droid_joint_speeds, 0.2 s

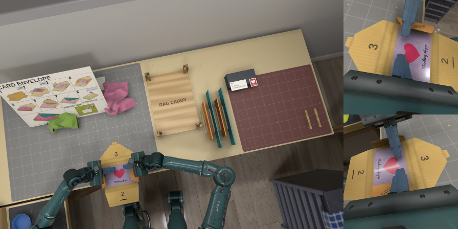R joints 79 31 -91 103 -75 40 -33, 421 67 830, -4 78 -63, 100 5 0, 0. L joints 42 54 -42 113 -83 73 -44, 416 138 819, 3 -68 -73, -100 -4 0, 0. Torso joints 259. Base. Camera 440 -162 2092, 16 -2 -99, -15 -99 0

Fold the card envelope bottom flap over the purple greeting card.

[0.38, -0.04, -0.03, 0.20, -0.10, 0.24, 0.53, 1.00, 0.00, 0.00, 0.00, 0.00, 0.00, 0.00, 0.00, 0.99, 0.000, 0.000, 0.000, 0.00]
